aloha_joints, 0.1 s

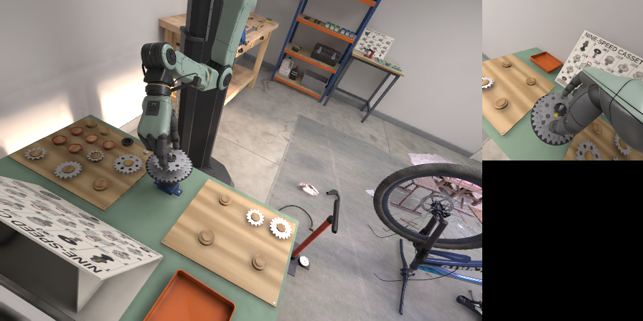R joints 56 3 115 27 -87 -11, 442 -313 156, 17 24 -96, 83 -55 1, 48, tips 20 11 149, 19 101 150, 8 55 76, -13 52 67. Torso joints 755. Base. Camera 900 -448 637, -56 48 -68, 43 87 26
[0.982, 0.057, 2.012, 0.466, -1.517, -0.190, 0.42, 0.020, 0.011, 0.149, 0.019, 0.101, 0.150, 0.008, 0.055, 0.076, -0.013, 0.052, 0.067, 0.755, 0.000, 0.000, 0.000]

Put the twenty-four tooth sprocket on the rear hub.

[0.981, 0.051, 2.001, 0.466, -1.502, -0.197, 0.29, 0.020, 0.020, 0.149, 0.020, 0.092, 0.150, 0.008, 0.055, 0.076, -0.013, 0.052, 0.067, 0.754, 0.000, 0.000, 0.000]
